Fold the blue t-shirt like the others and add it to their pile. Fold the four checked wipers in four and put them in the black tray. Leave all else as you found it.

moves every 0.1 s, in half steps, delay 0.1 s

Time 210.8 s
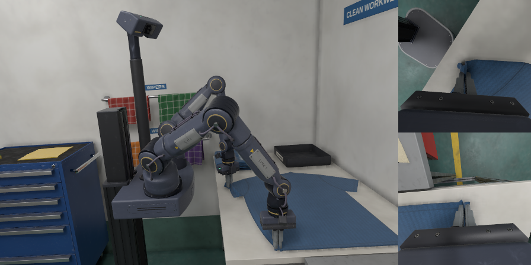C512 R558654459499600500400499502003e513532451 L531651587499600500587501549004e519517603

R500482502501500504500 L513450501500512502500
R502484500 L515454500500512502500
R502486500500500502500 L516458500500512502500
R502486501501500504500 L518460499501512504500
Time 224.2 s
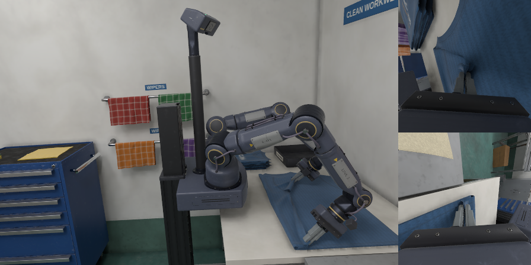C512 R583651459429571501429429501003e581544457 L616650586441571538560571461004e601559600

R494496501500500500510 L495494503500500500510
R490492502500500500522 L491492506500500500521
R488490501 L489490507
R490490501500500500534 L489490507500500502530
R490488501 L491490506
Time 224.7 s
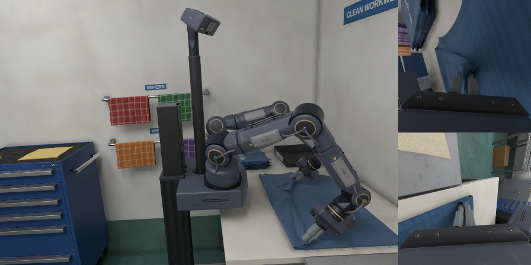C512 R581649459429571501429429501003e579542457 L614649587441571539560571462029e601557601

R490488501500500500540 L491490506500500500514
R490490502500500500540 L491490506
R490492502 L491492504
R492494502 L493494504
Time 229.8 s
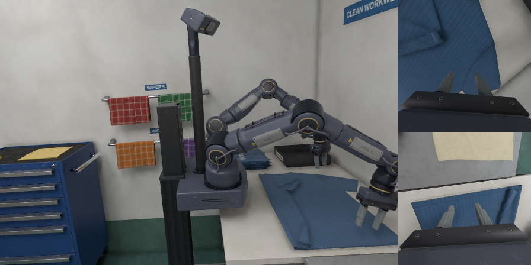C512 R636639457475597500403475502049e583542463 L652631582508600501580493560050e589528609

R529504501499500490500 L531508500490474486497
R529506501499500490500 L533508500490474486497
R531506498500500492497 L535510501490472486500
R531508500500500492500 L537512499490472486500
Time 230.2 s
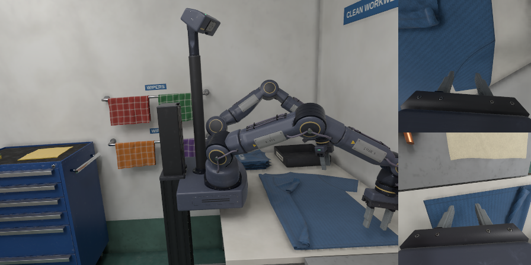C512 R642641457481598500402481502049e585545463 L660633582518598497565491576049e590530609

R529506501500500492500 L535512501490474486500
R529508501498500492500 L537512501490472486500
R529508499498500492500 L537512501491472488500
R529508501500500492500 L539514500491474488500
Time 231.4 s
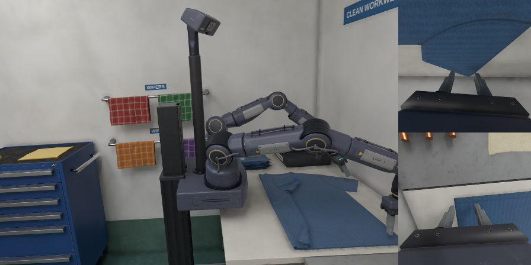C512 R663647457498600500400498502046e591559467 L687644582548588497507499600047e598546597

L506502500497494497500
hold
hold
hold
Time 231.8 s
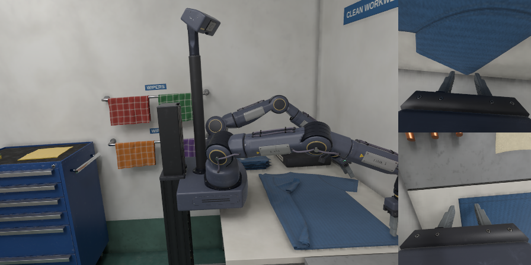C512 R664648457499600500400499502046e592560467 L689645582550587498502501600047e598547596

hold
R500506500500500498497 L507508502
R502514500500500498495 L515516502502500500500
R502518500 L519522503
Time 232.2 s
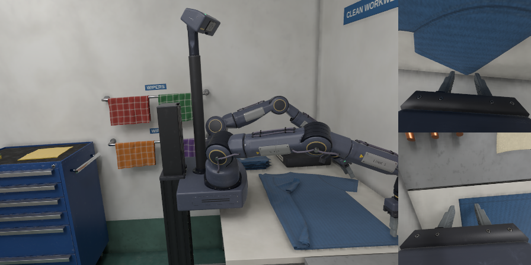C512 R665650456500600500400500502046e592561468 L691647582550587499502500600047e599550596

R502516501 L519520503
R502514501 L519520503
R502514501 L519518501
R500508500 L509510502
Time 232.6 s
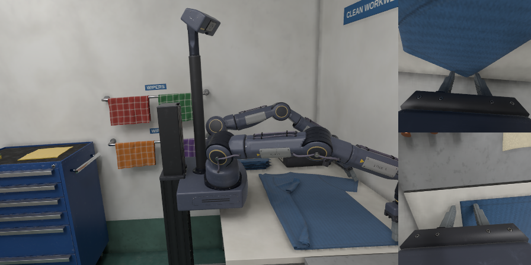C512 R666653456500600500400500502041e593565468 L695651582550587499502500600047e601556596

L500502502
hold
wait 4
R497496503 L498498500
hold
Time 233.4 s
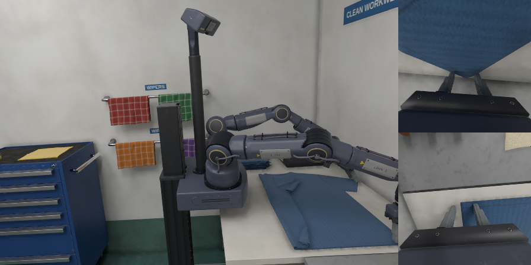C512 R666654456500600500400500502041e593566469 L696653582550587499502500600047e601559596

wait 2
L498498500
R498502500 L500500500
R498504500 L500502502
R496506501 L500504502
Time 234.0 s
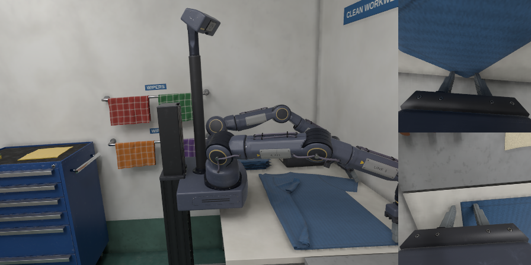C512 R666654456500600500400500502041e593567469 L696653582550587499502500600047e601560596

R497504503 L500504502
R497504503 L500502500500500500497
R497506503 L500502500
L500504500
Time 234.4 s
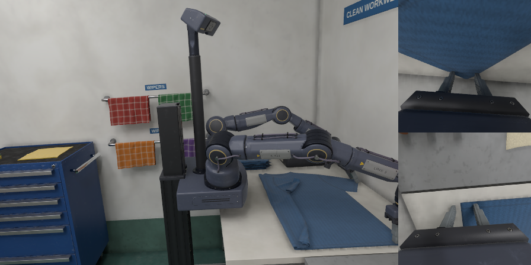C512 R666655456500600500400500502041e593567469 L697654582550587499502500600047e602562596

L500504502
hold
R496506501500500500493 L498504500500500500494
R494506501 L498504500
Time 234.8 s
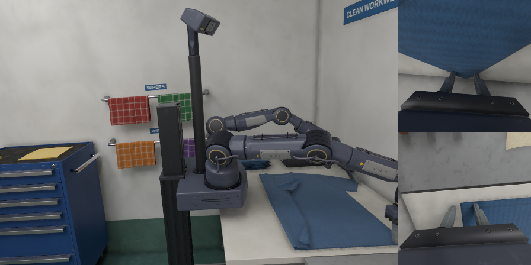C512 R666655456500600500400500502041e593568469 L697654582550587499502500600038e602562596

R490506502500500500487 L498506500500500500494
R490506502
R490506502500500500484 L497506503500500500493
R492506502
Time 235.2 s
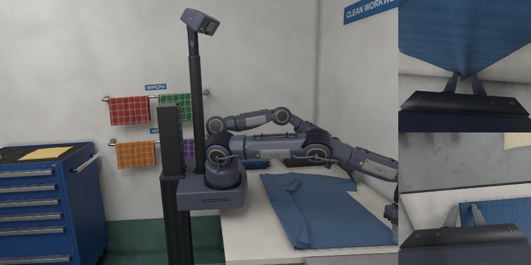C512 R665655456500600500400500502023e593566468 L697654582550586499502500600026e602563596

R492506502500500498494 L497506503500500500494
R490506502
R490504502500500500494 L496506501502498501493
R490506501
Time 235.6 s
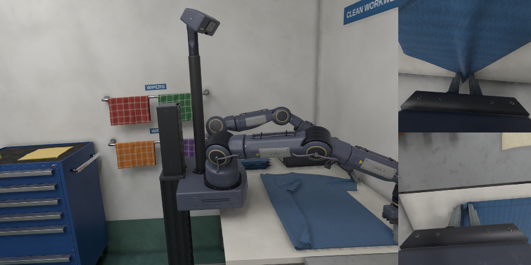C512 R664655456501600499400501502017e592564468 L698654582551586499502500600019e602562596

R492506500500500500497 L496506501500500502495
R490504502
R490504502500500500495 L497506503500500500495
R490506501
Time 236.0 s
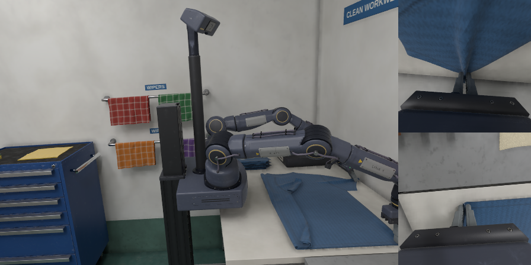C512 R662655456500600499400500502004e592562467 L698654582550586499502500600004e602563596

R492506502
R492506502
hold
L497508503
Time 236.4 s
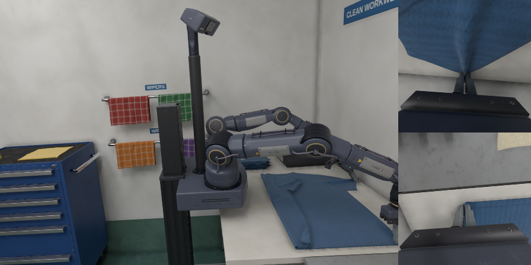C512 R662655456500600499400500502003e592561466 L698654582551586499502500600004e602563596

hold
R496504501 L497506503
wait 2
R494494501501500498500 L490484502
R492482502 L486462503500500500500
R490472502501500498500 L484444502500500498500
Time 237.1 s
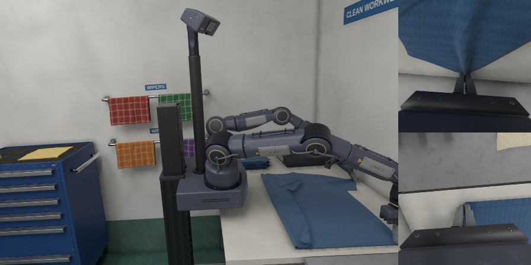C512 R661654456501600500400501502003e591559465 L697652582550586499502500600004e601558596

R490470502501500496500 L480444503500500498500
R490472501 L478446502499500496500
R488474501501500496500 L476450502
R488474501501500496500 L474454503500500498500
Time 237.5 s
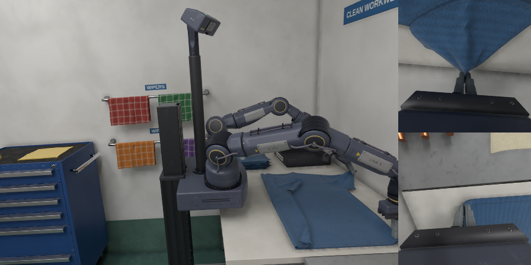C512 R660649456503600500400503502003e588552464 L693641582552585499502500600004e597545596

R486474502500500494500 L469452502499500496500
R484474502499500494500 L468456502501500496500
R482476503499500494500 L463456501
R482476503500500494500 L461460502500500498500
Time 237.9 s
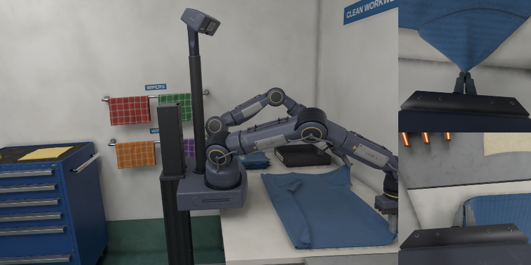C512 R657643456507600500400507502003e584544462 L687631583554584499502500600004e592533595

R480478501500500494500 L459462502499500496500
R478480502500500492500 L457466503499500496500
R476482502500500492500 L455468503499500496500
R476482502500500492500 L453470504
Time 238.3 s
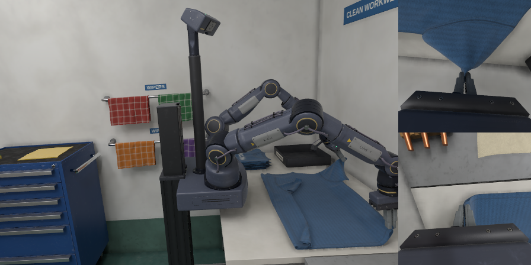C512 R653639457513599500401513502003e579537460 L678623583557582499502500600004e585522594

R476484502500500492500 L453472502501500496500
R473484501500500492500 L449476501
R473486501500500492500 L449480503500500498500
R473490501500500492500 L449484503499500496500
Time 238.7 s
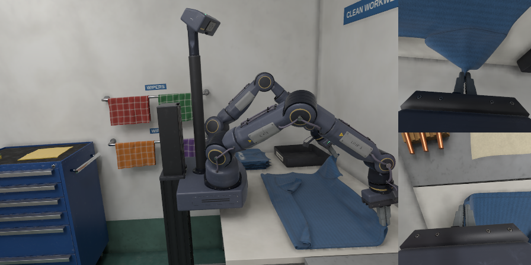C512 R648636456518598500402518502003e573530458 L668618583559581499502500600004e577514592

R472492503500500492500 L447486503
R472492503499500490500 L447488503499498496500
R469492502499500490500 L445490504
R469494502500500492500 L447492503501500496500
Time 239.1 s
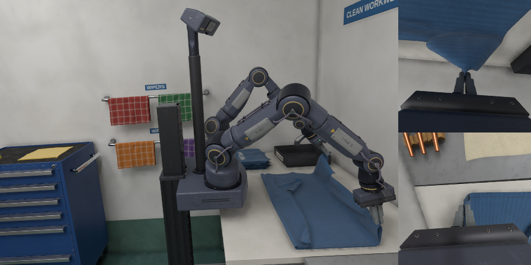C512 R642635457525597500403525502003e568525457 L657615583561579499502500600004e569508587

R471496501499500490500 L445496502
R471498501499500490500 L445500502499500496500
R469500502499500490500 L445502504499500496500
R470502504499500490500 L445504504
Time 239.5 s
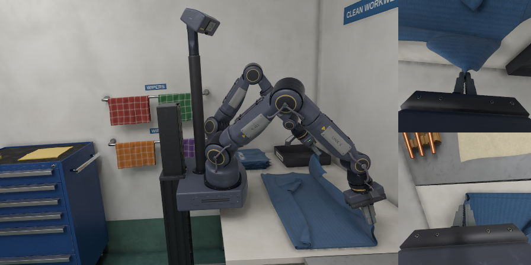C512 R637634457531595500405531502003e564522457 L647614583563578499502500600004e563506582

R472502503499500490500 L447506501501500496500
R474504503499500490500 L449508503
R474504503499500488500 L447512503499500496500
R472506503499500488500 L447514503499500496500
